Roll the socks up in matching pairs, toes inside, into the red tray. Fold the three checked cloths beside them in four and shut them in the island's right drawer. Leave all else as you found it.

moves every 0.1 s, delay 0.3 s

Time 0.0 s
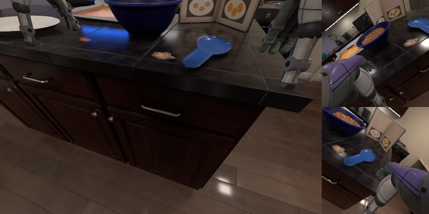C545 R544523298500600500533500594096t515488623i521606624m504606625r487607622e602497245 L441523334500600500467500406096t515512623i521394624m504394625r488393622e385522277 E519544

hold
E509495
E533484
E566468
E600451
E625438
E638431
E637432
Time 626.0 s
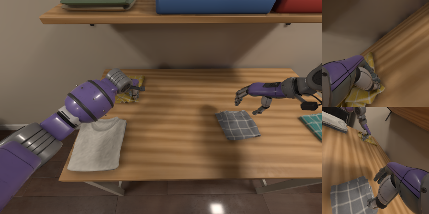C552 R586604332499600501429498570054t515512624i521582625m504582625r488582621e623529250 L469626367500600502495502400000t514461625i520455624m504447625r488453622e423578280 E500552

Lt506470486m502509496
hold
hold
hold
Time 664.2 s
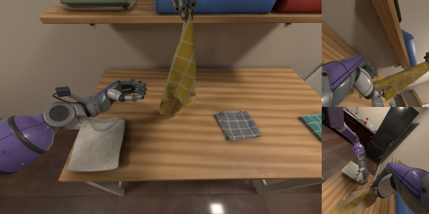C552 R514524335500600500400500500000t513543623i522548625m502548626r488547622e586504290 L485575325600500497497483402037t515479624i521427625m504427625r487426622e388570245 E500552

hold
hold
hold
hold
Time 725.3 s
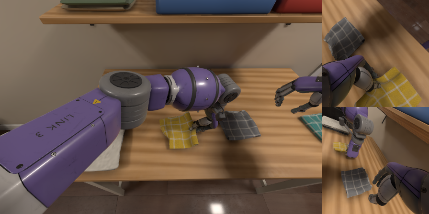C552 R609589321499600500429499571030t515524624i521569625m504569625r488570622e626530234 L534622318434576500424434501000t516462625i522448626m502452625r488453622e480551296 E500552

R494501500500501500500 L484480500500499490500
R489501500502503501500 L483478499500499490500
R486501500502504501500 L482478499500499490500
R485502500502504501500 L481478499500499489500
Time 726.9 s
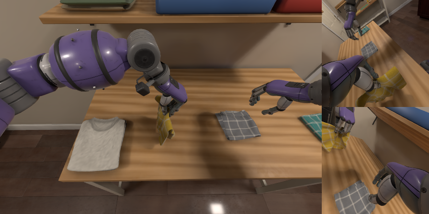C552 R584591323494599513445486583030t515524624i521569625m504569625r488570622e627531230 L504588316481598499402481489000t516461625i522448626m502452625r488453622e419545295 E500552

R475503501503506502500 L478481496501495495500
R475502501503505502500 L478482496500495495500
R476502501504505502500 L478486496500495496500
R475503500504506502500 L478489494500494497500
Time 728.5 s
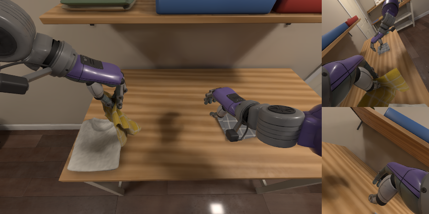C552 R544595325490593536476463590030t515524624i521569625m504569625r488570622e621535256 L470568306500600500409500459000t516461625i522448626m502452625r488453622e384536263 E500552

hold
hold
hold
L499500500
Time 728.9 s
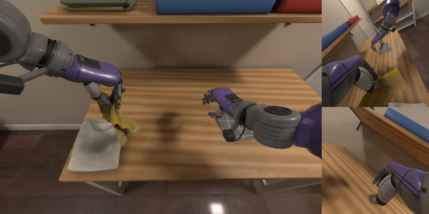C552 R544595325490593536476463590030t515524624i521569625m504569625r488570622e621535256 L469568306500600500409500458000t516461625i522448626m502452625r488453622e384536263 E500552

hold
hold
hold
hold
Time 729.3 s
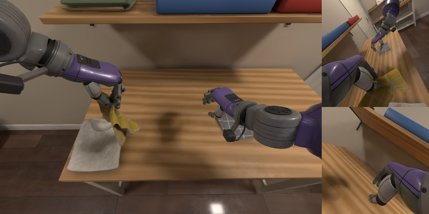C552 R544595325490593536476463590030t515524624i521569625m504569625r488570622e621535256 L469568306500600500409500458000t516461625i522448626m502452625r488453622e384536263 E500552

hold
hold
hold
hold
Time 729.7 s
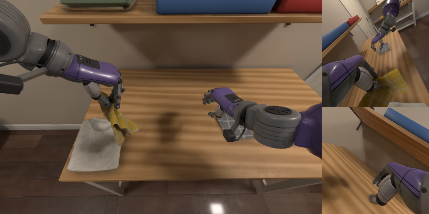C552 R544595325490593536476463590030t515524624i521569625m504569625r488570622e621535256 L469568306500600500409500458000t516461625i522448626m502452625r488453622e384536263 E500552

hold
hold
hold
hold
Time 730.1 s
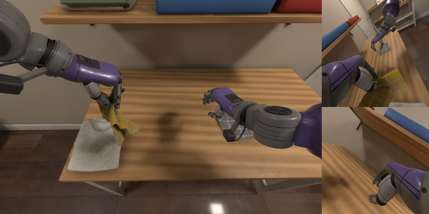C552 R544595325490593536476463590030t515524624i521569625m504569625r488570622e621535256 L469568306500600500409500458000t516461625i522448626m502452625r488453622e384536263 E500552

hold
hold
hold
hold
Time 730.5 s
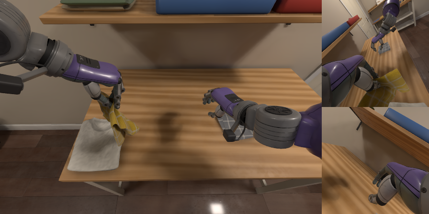C552 R544595325490593536476463590030t515524624i521569625m504569625r488570622e621535256 L469568306500600500409500458000t516461625i522448626m502452625r488453622e384536263 E500552

hold
hold
R507500501499497499500 L507503495498495502500e504497507
R514500502497495498500 L515507489497491504500
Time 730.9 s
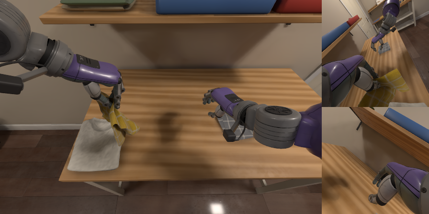C552 R544595325490593536476463590030t515524624i521569625m504569625r488570622e621535256 L469568306500600500409500458000t516461625i522448626m502452625r488453622e384536263 E500552

R519500502496494497500 L519508486496488505500
R518500501496493498500 L518508486496488505500
R517500501497493498500 L517508487496488506500
R517500501497493498500 L517508487496488506500
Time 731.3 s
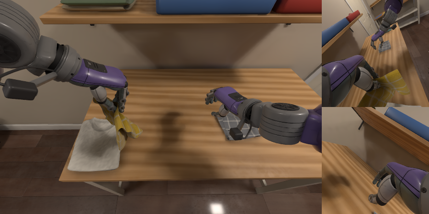C552 R549596325491594532470466589030t515524624i521569625m504569625r488570622e622533252 L474570303496600496414494448000t516461625i522448626m502452625r488453622e386536267 E500552

R517500502496494498500 L517508486496488505500
R518499502496493498500 L518508486496488505500
R517499502496493498500 L518508486496488505500
R517500502496494497500 L518508487496488506500
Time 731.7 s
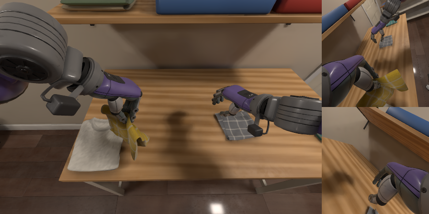C552 R556596325490596526460472587030t515524624i521569625m504569625r488570622e625531245 L481574297489599489426484435000t516461625i522448626m502452625r488453622e394537278 E500552

R516500502497494497500 L516509486495489505500
R515500501497494498500 L515509485494490504500
R514500501497494498500 L515509484493490503500e525501517
R514500501497495498500 L515509484493490503500
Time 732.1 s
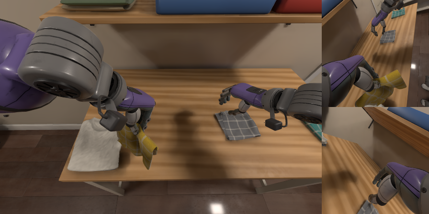C552 R563596326492598521451478585030t515524624i521569625m504569625r488570622e625530242 L488577291484597480439475425000t516461625i522448626m502452625r488453622e406538288 E500552

R515500501497495498500 L515509484494490504500
R515499502497494498500 L515510484494490504500
R514500502497494498500 L515509485494490503500
R513500501497494498500 L514509485493490503500
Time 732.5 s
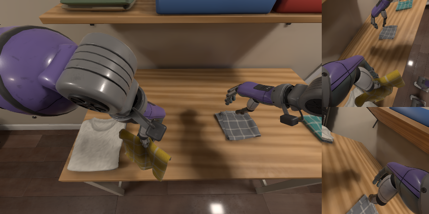C552 R569595326493598516444483581030t515524624i521569625m504569625r488570622e626529240 L494581283483593469452464420000t516461625i522448626m502452625r488453622e417539295 E500552

R513500501497495498500 L514509484493490503500
R514500501497495498500 L515510483493489503500e525500508
R514500501497495498500 L515509484494489503500e523493508
R514499501497494498500 L514509485494490503500e522497506
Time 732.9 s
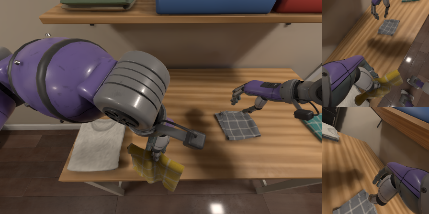C552 R575595327494599511437488577030t515524624i521569625m504569625r488570622e626529240 L500584276484589457466455418000t516461625i522448626m502452625r488453622e428542299 E500552

R512500502497495498500 L513511485494492502500
R509500501498496499500 L512514485494493501500
R508500501498497499500 L512515485495493501500
R509500501498497499500 L511514485495493501500
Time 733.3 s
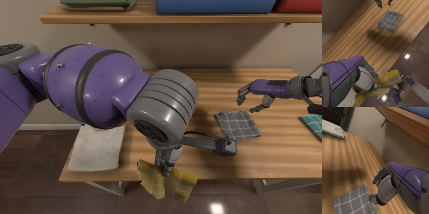C552 R581595327496600506431493572030t515524624i521569625m504569625r488570622e625529242 L506588269488584448480446418000t516461625i522448626m502452625r488453622e437542302 E500552

R508500501498497499500 L511514486495493500500
R508500500498497499500 L511515486495493500500
R508500501498497498500 L512515485494493500500
R509500501498496498500 L511515485494493501500
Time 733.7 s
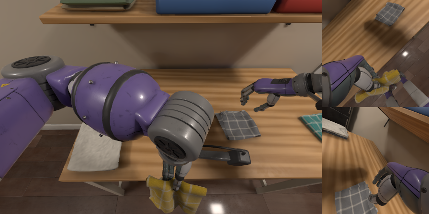C552 R584595327497600504428496569030t515524624i521569625m504569625r488570622e625528243 L511594263492580440489440421000t516461625i522448626m502452625r488453622e442548301 E500552

R509500501498496499500 L511514486495494501500
R508500501499497499500 L511516486496494500500
L508519490497496500500
R501500500 L504523495
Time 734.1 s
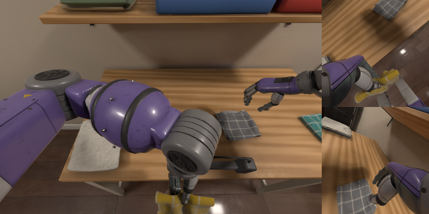C552 R588595327499600501424499565030t515524624i521569625m504569625r488570622e625528244 L516601256497575434497434425000t516461625i522448626m502452625r488453622e448555300 E500552

R500500500499500500500 L501526498
L501526498
L502525498e498517492
L502523498
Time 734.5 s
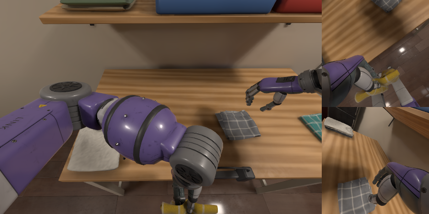C552 R589595327500600500423500564030t515524624i521569625m504569625r488570622e625528245 L518610254500573431500431427000t516461625i522448626m502452625r488453622e449561297 E500552

L501515499
hold
hold
hold
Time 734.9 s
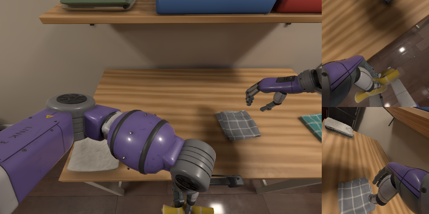C552 R589595327500600500423500564030t515524624i521569625m504569625r488570622e625528245 L519619253500573431500431427000t516461625i522448626m502452625r488453622e449567295 E500552

hold
hold
R501501500
hold
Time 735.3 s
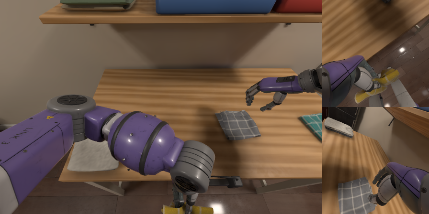C552 R589595327500600500423500564030t515524624i521569625m504569625r488570622e625528245 L519619253500573432500432427000t516461625i522448626m502452625r488453622e448567295 E500552

hold
hold
hold
hold
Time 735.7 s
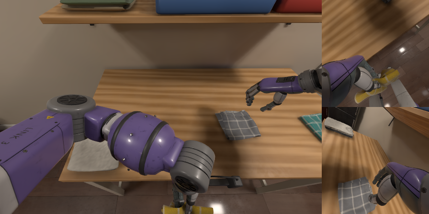C552 R589595328500600500423500564030t515524624i521569625m504569625r488570622e625528245 L519619253500573432500432427000t516461625i522448626m502452625r488453622e448567295 E500552

hold
hold
hold
hold
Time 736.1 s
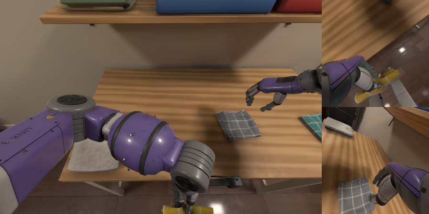C552 R589595327500600500423500564030t515524624i521569625m504569625r488570622e625528245 L519619253500573432500432427000t516461625i522448626m502452625r488453622e448567295 E500552

hold
hold
hold
hold
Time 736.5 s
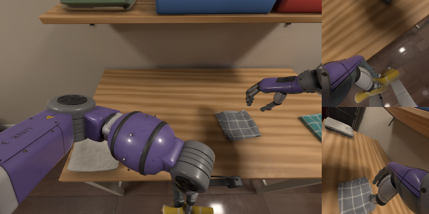C552 R589595327500600500423500564030t515524624i521569625m504569625r488570622e625528245 L519619253500573432500432427000t516461625i522448626m502452625r488453622e448567295 E500552

hold
hold
L498502506
L496504512
L495505515
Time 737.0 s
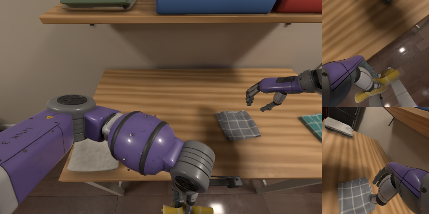C552 R589595327500600500423500564030t515524624i521569625m504569625r488570622e625528245 L519619253500573432500432427000t516461625i522448626m502452625r488453622e448567295 E500552

L496504514
L496504514
L495504514
L494503513
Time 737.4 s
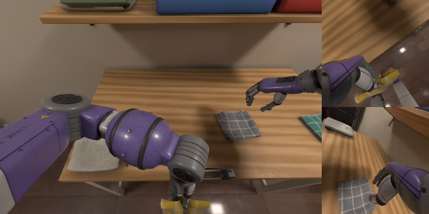C552 R589595327500600500423500564030t515524624i521569625m504569625r488570622e625528245 L517621258500573432500432427000t516461625i522448626m502452625r488453622e445566295 E500552

L494502513
L495501512
L494501512
L494501511
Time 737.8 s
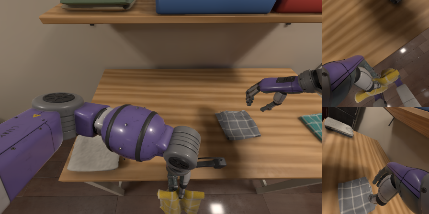C552 R589595327500600500423500564030t515524624i521569625m504569625r488570622e625528245 L515622264500573432500432427000t516461625i522448626m502452625r488453622e441565295 E500552

L494501512
L494501512
L494501512
L495500512e494493502
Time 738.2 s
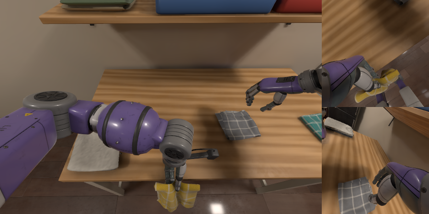C552 R589595327500600500423500564030t515524624i521569625m504569625r488570622e625528245 L513622269500573432500432427000t516461625i522448626m502452625r488453622e438563295 E500552

L495500514
L495500514
L495500514
L495500514
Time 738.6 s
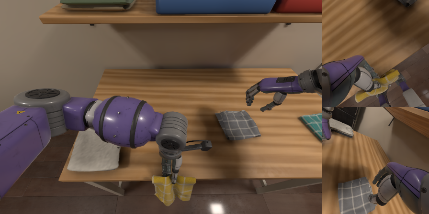C552 R589595328500600500423500564030t515524624i521569625m504569625r488570622e625528245 L510622274500573432500432427000t516461625i522448626m502452625r488453622e435561295 E500552

L495500514
L494500514
L495500514
L495501514
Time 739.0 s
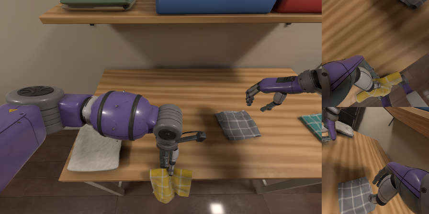C552 R589595327500600500423500564030t515524624i521569625m504569625r488570622e625528245 L508623280500573432500432427000t516461625i522448626m502452625r488453622e433560295 E500552

L495500514
L494500514
L495500514
L496501514
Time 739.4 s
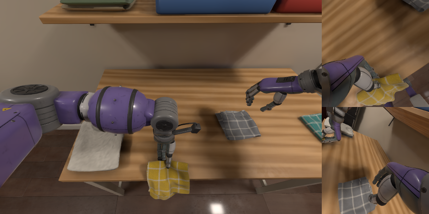C552 R589595327500600500423500564030t515524624i521569625m504569625r488570622e625528245 L506623286500573431500431427000t516461625i522448626m502452625r488453622e431559295 E500552

L497500514
L497500515
L496500514
L496500514e499494502
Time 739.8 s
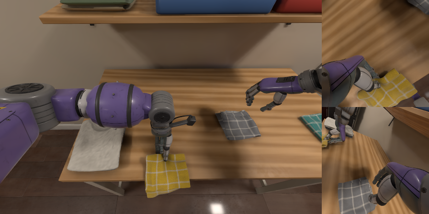C552 R589595327500600500423500564030t515524624i521569625m504569625r488570622e625528245 L504623291500573432500432427000t516461625i522448626m502452625r488453622e430558295 E500552

L497500514
L497500514
L497500514
L497500515
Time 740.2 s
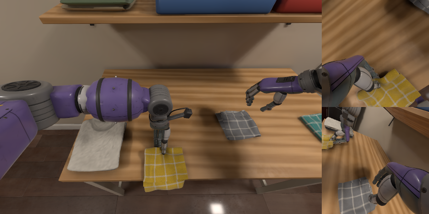C552 R589595328500600500423500564030t515524624i521569625m504569625r488570622e625528245 L503623297500573432500432427000t516461625i522448626m502452625r488453622e430556296 E500552

L497500515
L498500514501500500500
L499500513
L499500513
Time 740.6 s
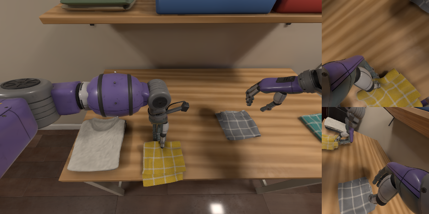C552 R589595328500600500423500564030t515524624i521569625m504569625r488570622e625528245 L501623304500573432500432427000t516461625i522448626m502452625r488453622e430555296 E500552

L499500513
L499500513501500500500
L499500514
L499501514
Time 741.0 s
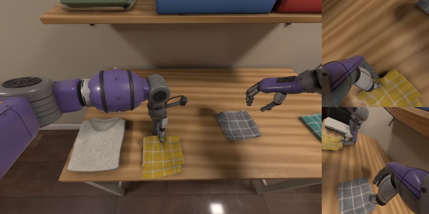C552 R589595328500600500423500564030t515524624i521569625m504569625r488570622e625528245 L501623309500573432500432427000t516461625i522448626m502452625r488453622e431555297 E500552

L499501512501500500500
L500500507
L500500503
hold
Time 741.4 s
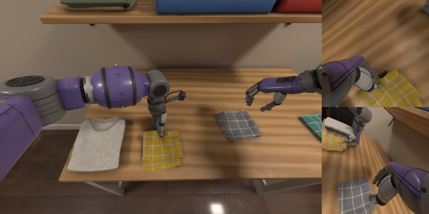C552 R589595327500600500423500564030t515524624i521569625m504569625r488570622e625528245 L501623315500574433500433426000t516461625i522448626m502452625r488453622e433555297 E500552

L500500500
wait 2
R496500499501502500500 L499491496501501500500
R492500499502503501500 L499481492502503500500e492488502
R489499499503504501500 L498477491502504500500e492485502
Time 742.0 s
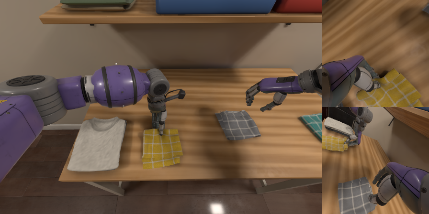C552 R589595328500600500423500564030t515524624i521569625m504569625r488570622e625528245 L501623315500574433499433426000t516461625i522448626m502452625r488453622e433555297 E500552

R489500499503504502500 L498477491502504500500
R489500499503505502500 L497477493503505500500
R488501498502505502500 L495478494503506500500
R487500499502505502500 L493478494503507499500
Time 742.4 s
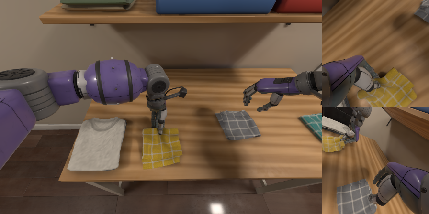C552 R585595328498600503427496568030t515524624i521569625m504569625r488570622e625528243 L500615312497577436496436423000t516461625i522448626m502452625r488453622e430550298 E500552

R486500499503505502500 L493478494504507499500
R487500498503505501500 L493478494504507500500
R487500498503505502500 L494477494504507500500
R487500499503505502500 L494478494503507499500
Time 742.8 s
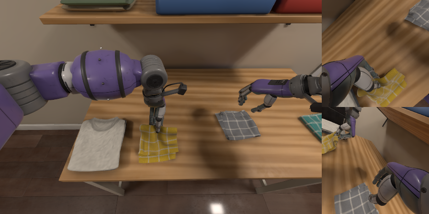C552 R580596327496600507432492573030t515524624i521569625m504569625r488570622e626529242 L497606310492580441488440421000t516461625i522448626m502452625r488453622e425545298 E500552

R486500499503505502500 L493478495503508499500
R484500498503506502500 L489478496503511499500e488485497
R483500498504507502500 L487479498503513499500e486484496
R481500498504507503500 L485479499503514498500
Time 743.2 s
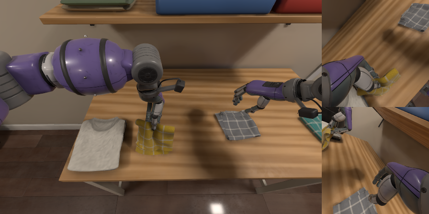C552 R574596327494599512438487578030t515524624i521569625m504569625r488570622e626530241 L494596308486584447479445419000t516461625i522448626m502452625r488453622e421540297 E500552

R481500498504507503500 L485479499503515498500
R481500498504507503500 L485479499503515499500
R481500498504507503500 L485479499503515499500
R482501499504508502500 L485479500503515498500
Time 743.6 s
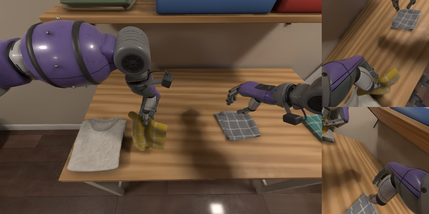C552 R567595326492598517447481583030t515524624i521569625m504569625r488570622e626530241 L488587307479587455461450423000t516461625i522448626m502452625r488453622e414534294 E500552

R482501499504508502500 L485479499503515498500
R482500499504507503500 L486483500502514498500
R484499499504506503500 L487486500502513498500
R484500498504506502500 L487488500502513498500
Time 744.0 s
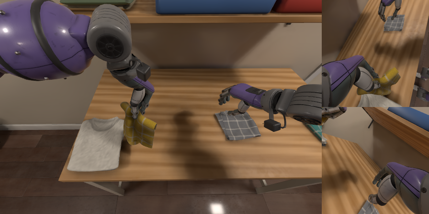C552 R559596325491597524457475587030t515524624i521569625m504569625r488570622e625531244 L481579307472589465444455431000t516461625i522448626m502452625r488453622e408530290 E500552

R484500498504506502500 L487488500501513498500
R484500499503506502500 L487488500501513498500
R484500499503506502500 L487488500502513498500
R483501498503506502500 L486488500502513498500
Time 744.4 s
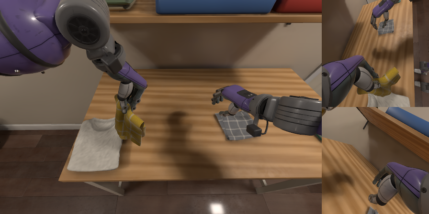C552 R552595325490595530466468588030t515524624i521569625m504569625r488570622e624533248 L476573307468591473430458442000t516461625i522448626m502452625r488453622e402529286 E500552

R485500499504506502500e493505517 L488489500501512498500
R490500499502504502500 L492492500500508499500
hold
L500500500500500500500
